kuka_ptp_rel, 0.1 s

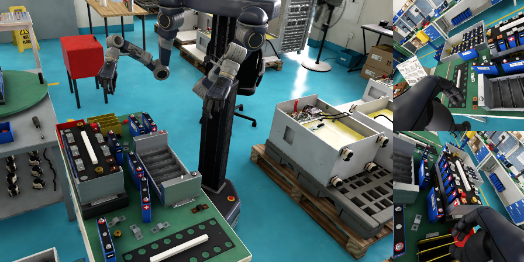R joints 91 18 -53 114 45 -97 -40, 375 -349 254, -1 0 -100, 94 35 -1, 13, tips 15 33 124, 23 61 126, 6 61 125, -10 40 66, -21 39 60. L joints -41 39 59 130 -22 -112 -37, 412 230 355, 0 0 -100, -100 0 0, 40, tips 15 -19 124, 24 -74 126, 6 -74 125, -10 -40 66, -21 -39 59. Torso joints 750. Base. Camera 1357 713 962, -72 -42 -55, -53 84 6

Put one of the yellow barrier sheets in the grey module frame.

R: PTP_REL {A1 -2.62, A2 2.06, A3 -0.80, A4 -6.52, A5 2.82, A6 2.31, A7 -6.85}
R: GRIP(12.9)
L: GRIP(40.2)
